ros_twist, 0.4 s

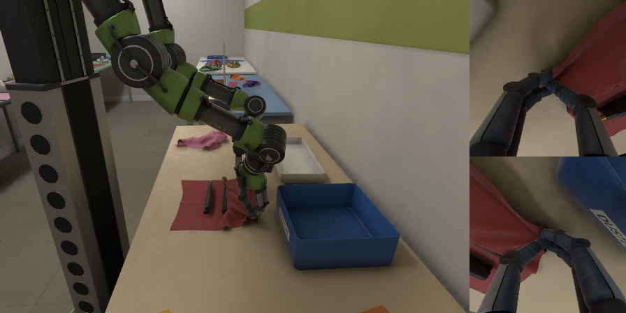R 490 -82 33, 9 2 -100, 85 -52 6, 0, tips 0 -4 144, 12 -1 145, -12 3 146. L 434 149 34, 8 2 -100, -52 -85 -6, 0, tips 0 5 144, 12 -3 146, -12 3 144. Base. Camera 567 -796 524, -17 90 -40, 98 18 0

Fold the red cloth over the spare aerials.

right_twist: {linear: {x: 0.006, y: -0.001, z: -0.014}, angular: {x: -0.02, y: 0.04, z: 0.00}}
right_gripper: {position: 0.000}
right_thumb: {thumb_x: 0.000, thumb_y: 0.000, thumb_z: 0.000}
right_index: {index_x: 0.000, index_y: 0.000, index_z: 0.000}
right_middle: {middle_x: 0.000, middle_y: 0.000, middle_z: 0.000}
left_twist: {linear: {x: 0.002, y: 0.001, z: -0.014}, angular: {x: -0.01, y: 0.05, z: 0.00}}
left_gripper: {position: 0.000}
left_thumb: {thumb_x: 0.000, thumb_y: 0.000, thumb_z: 0.000}
left_index: {index_x: 0.000, index_y: 0.000, index_z: 0.000}
left_middle: {middle_x: 0.000, middle_y: 0.000, middle_z: 0.000}
cmd_vel: {linear: {x: 0.000, y: 0.000}, angular: {z: 0.000}}
